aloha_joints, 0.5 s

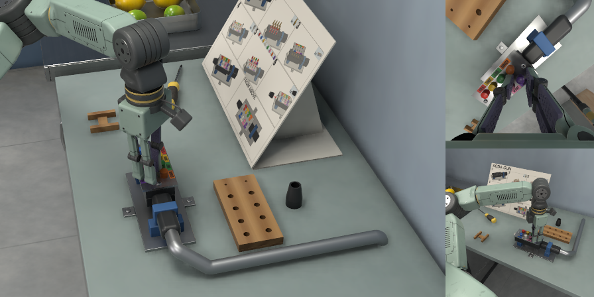R joints -51 113 72 109 62 99 -20, 644 -68 96, 0 0 -100, -69 -72 0, 23. Torso joints 582. Camera 521 -1103 905, 19 78 -60, 97 -24 0
[-0.889, 1.969, 1.250, 1.894, 1.089, 1.726, -0.342, 0.19, 0.582]

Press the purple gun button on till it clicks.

[-0.887, 1.979, 1.238, 1.879, 1.078, 1.738, -0.337, 0.01, 0.582]
